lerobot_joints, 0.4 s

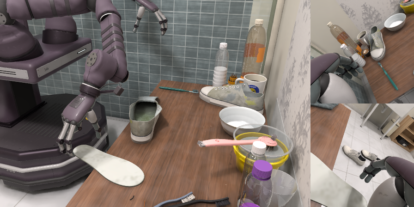R joints -41 95 -73 105 45 40 79, 473 -385 38, 0 0 -100, -34 -94 0, 98, tips 15 -15 140, 23 98 141, 7 99 141, -9 32 70, -22 32 62. L joints 25 4 22 127 121 -18 -139, 488 203 260, 0 0 -100, -100 0 0, 114, tips 15 24 137, 21 -109 141, 4 -109 141, -13 -110 136, -28 -111 118. Torso joints 227. Camera 879 -966 521, -26 85 -46, 96 29 0
{"right_j1.pos": -41.3, "right_j2.pos": 94.8, "right_j3.pos": -73.5, "right_j4.pos": 104.8, "right_j5.pos": 44.7, "right_j6.pos": 39.7, "right_j7.pos": 79.1, "right_grip.pos": 86, "right_thumb_x.pos": 15.0, "right_thumb_y.pos": -15.0, "right_thumb_z.pos": 139.5, "right_index_x.pos": 23.4, "right_index_y.pos": 98.4, "right_index_z.pos": 140.5, "right_middle_x.pos": 6.6, "right_middle_y.pos": 98.6, "right_middle_z.pos": 140.8, "right_ring_x.pos": -9.1, "right_ring_y.pos": 32.2, "right_ring_z.pos": 69.6, "right_little_x.pos": -22.3, "right_little_y.pos": 32.2, "right_little_z.pos": 62.1, "left_j1.pos": 24.6, "left_j2.pos": 4.1, "left_j3.pos": 21.6, "left_j4.pos": 127.0, "left_j5.pos": 121.5, "left_j6.pos": -17.9, "left_j7.pos": -138.7, "left_grip.pos": 100, "left_thumb_x.pos": 15.1, "left_thumb_y.pos": 24.4, "left_thumb_z.pos": 137.4, "left_index_x.pos": 21.0, "left_index_y.pos": -109.2, "left_index_z.pos": 140.6, "left_middle_x.pos": 4.0, "left_middle_y.pos": -109.3, "left_middle_z.pos": 140.5, "left_ring_x.pos": -12.5, "left_ring_y.pos": -110.0, "left_ring_z.pos": 135.9, "left_little_x.pos": -28.1, "left_little_y.pos": -111.1, "left_little_z.pos": 118.1, "t1.pos": 226.8}

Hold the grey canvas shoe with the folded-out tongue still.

{"right_j1.pos": -39.0, "right_j2.pos": 97.8, "right_j3.pos": -70.8, "right_j4.pos": 102.4, "right_j5.pos": 46.0, "right_j6.pos": 37.6, "right_j7.pos": 80.9, "right_grip.pos": 73, "right_thumb_x.pos": 15.1, "right_thumb_y.pos": -5.3, "right_thumb_z.pos": 139.6, "right_index_x.pos": 23.4, "right_index_y.pos": 89.7, "right_index_z.pos": 140.5, "right_middle_x.pos": 6.5, "right_middle_y.pos": 89.9, "right_middle_z.pos": 140.8, "right_ring_x.pos": -9.1, "right_ring_y.pos": 32.2, "right_ring_z.pos": 69.2, "right_little_x.pos": -22.3, "right_little_y.pos": 32.2, "right_little_z.pos": 62.2, "left_j1.pos": 24.6, "left_j2.pos": 4.1, "left_j3.pos": 21.6, "left_j4.pos": 127.0, "left_j5.pos": 121.5, "left_j6.pos": -17.9, "left_j7.pos": -138.7, "left_grip.pos": 100, "left_thumb_x.pos": 15.0, "left_thumb_y.pos": 24.4, "left_thumb_z.pos": 137.4, "left_index_x.pos": 21.0, "left_index_y.pos": -109.2, "left_index_z.pos": 140.6, "left_middle_x.pos": 4.0, "left_middle_y.pos": -109.3, "left_middle_z.pos": 140.5, "left_ring_x.pos": -12.5, "left_ring_y.pos": -110.0, "left_ring_z.pos": 135.9, "left_little_x.pos": -28.1, "left_little_y.pos": -111.1, "left_little_z.pos": 118.1, "t1.pos": 226.8}
